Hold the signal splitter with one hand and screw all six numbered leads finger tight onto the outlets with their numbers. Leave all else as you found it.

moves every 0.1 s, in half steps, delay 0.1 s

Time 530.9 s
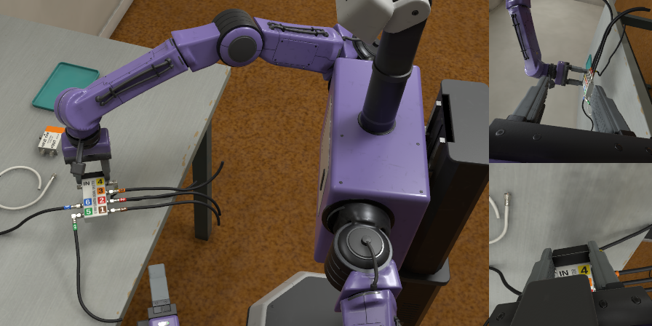C551 R427795472499600500598501519049e503716500 L469771400481500598500600500060e555744320

R510528456e490528492
R510526456e491526488
R510530458e494528490
R508532460e494532490
R506536466e492534490
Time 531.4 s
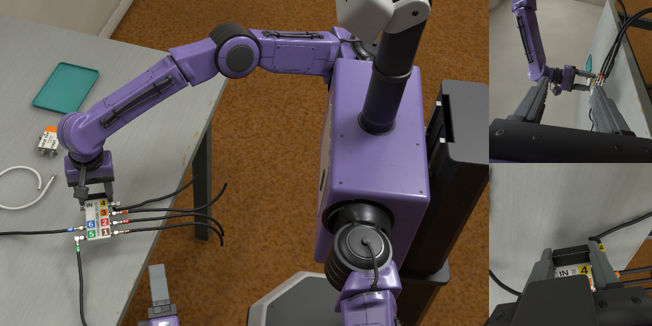C551 R429801463499600500598501519049e502721498 L469771400481500598500600500060e555744320

R507538472e492534490
R505534480e492530494
R503528486e496524498
hold
R502506498
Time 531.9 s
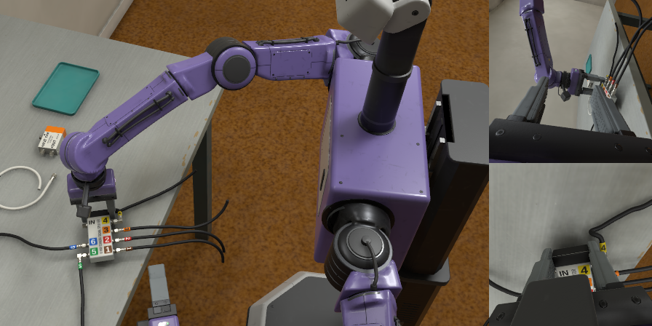C551 R430809458499600500598501519049e500728496 L469771400481500598500600500060e555744320

hold
R502498500
R502498498498502498500
hold
hold
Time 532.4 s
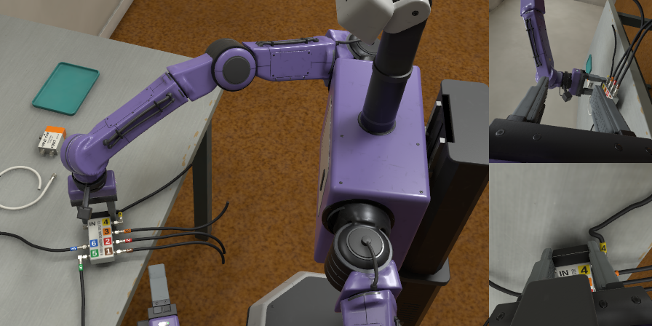C551 R430809457499600500598501519049e500729496 L469771400481500598500600500060e555744320

hold
hold
R502496502
hold
hold
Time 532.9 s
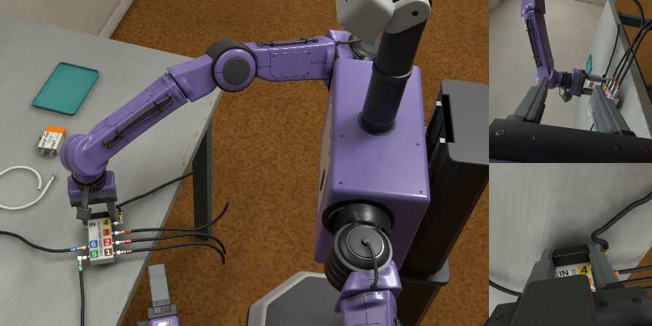C551 R430809457500600500598500518049e500729496 L469771400481500598500600500060e555744320

hold
hold
hold
hold
hold
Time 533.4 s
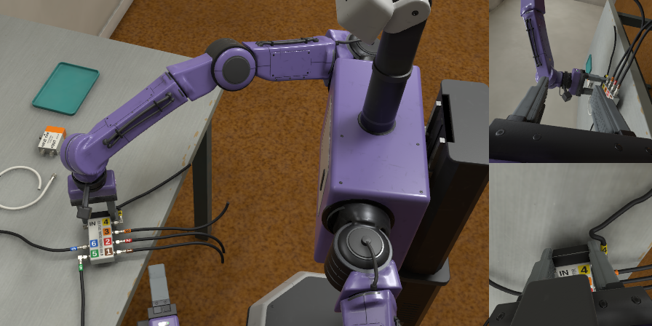C551 R430809458499600500598500519049e500729496 L469771400481500598500600500060e555744320

hold
hold
hold
hold
hold
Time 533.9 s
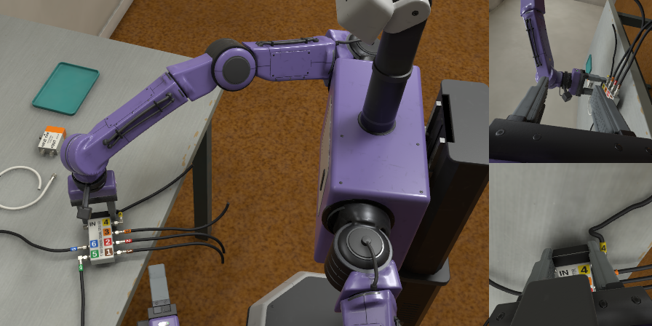C551 R430809458499600500598500519049e500729496 L469771400481500598500600500060e555744320

hold
hold
hold
hold
hold
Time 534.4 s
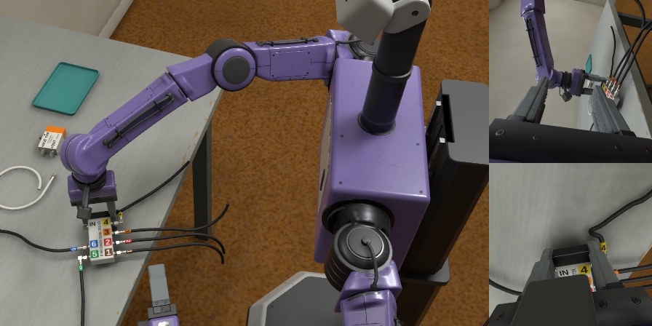C551 R430809458500600500598500519049e500729496 L469771400481500598500600500060e555744320

hold
hold
hold
hold
hold
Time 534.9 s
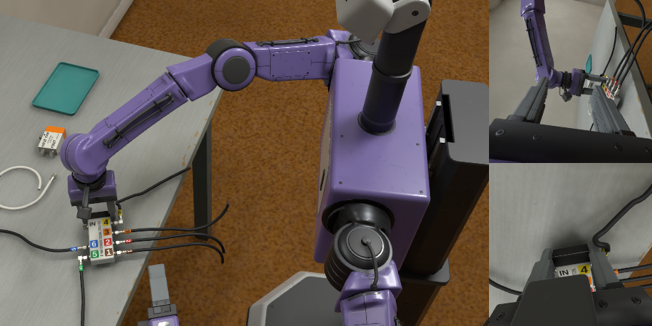C551 R430809458500600500598500519049e500729496 L469771400481500598500600500060e555744320

hold
hold
hold
hold
hold
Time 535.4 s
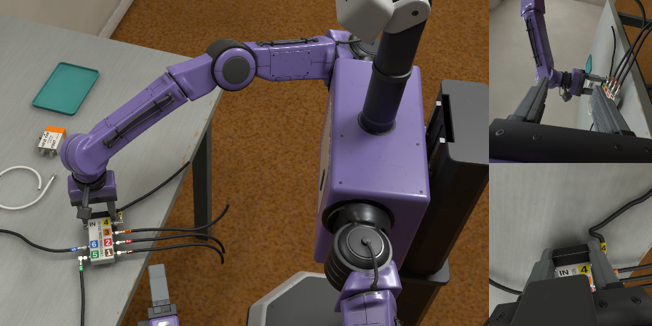C551 R430809458499600500598500519049e500729496 L469771400481500598500600500060e555744320

hold
hold
hold
hold
hold
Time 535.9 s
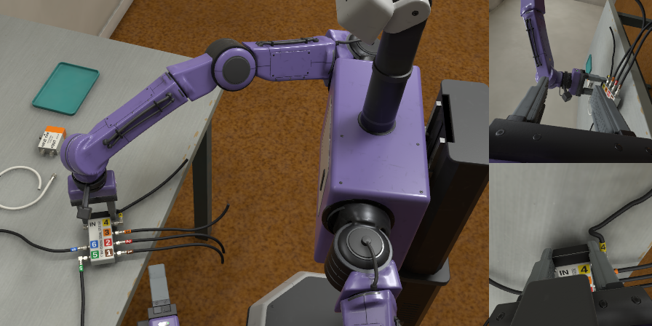C551 R430809458500600500598500519049e500729496 L469771400481500598500600500060e555744320

hold
hold
hold
hold
hold
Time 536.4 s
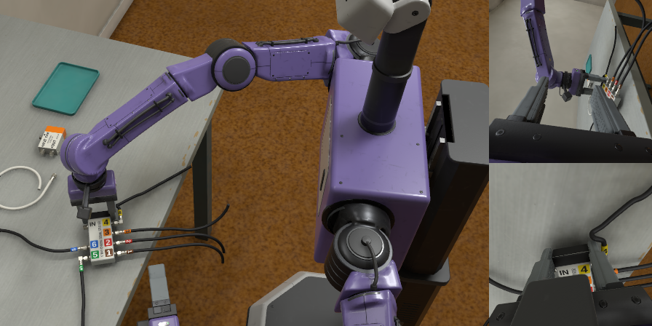C551 R430809458499600500598501519049e500729496 L469771400481500598500600500060e555744320

hold
hold
hold
hold
hold
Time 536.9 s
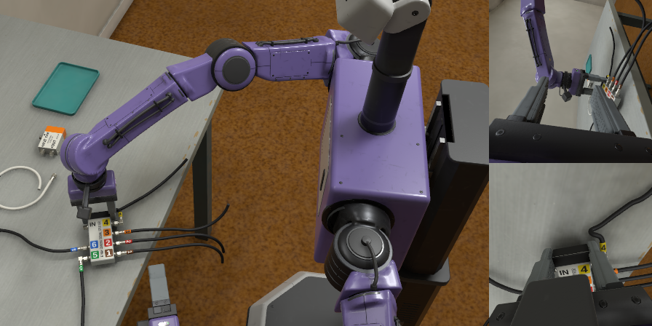C551 R430809458500600500598500519049e500729496 L469771400481500598500600500060e555744320

hold
hold
hold
R500500500496500498500
R500506500492500496500
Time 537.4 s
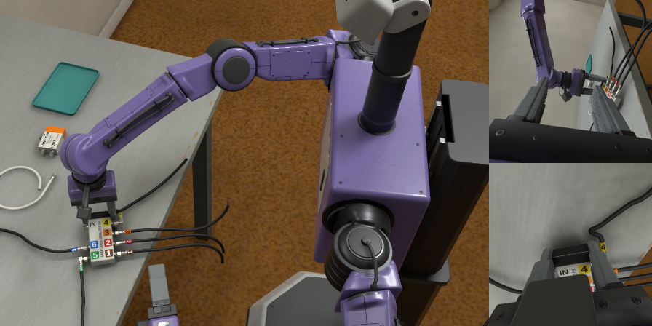C551 R430809458499600500598501519049e500729496 L469771400481500598500600500060e555744320

R500510500490500496500
R500512500488500497500
R502512500488500497500
R502512500
R502512500
